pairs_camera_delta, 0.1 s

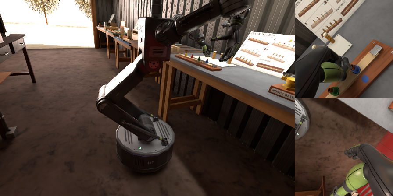R 363 -251 802, -84 53 -10, 51 84 20, 96, tips 15 -12 123, 21 106 124, 4 106 125, -13 107 122, -28 104 102. L 457 -316 1211, 6 88 47, -99 11 -9, 0, tips 35 -65 102, 21 -42 63, 5 -40 64, -10 -37 59, -22 -37 55. Base. Camera 1132, 5 -89 -45

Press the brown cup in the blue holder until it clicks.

R: position x=+0 y=+0 z=+0 rotation rx=-0.1 ry=+0.0 rz=+0.0 | L: position x=-1 y=+13 z=+7 thumb thumb_x=+0 thumb_y=+0 thumb_z=+0 index index_x=+0 index_y=+0 index_z=+0 middle middle_x=+0 middle_y=+0 middle_z=+0 ring ring_x=+0 ring_y=+0 ring_z=+0 little little_x=+0 little_y=+0 little_z=+0 | base forward=+0 left=+0 turn_left=+0.0
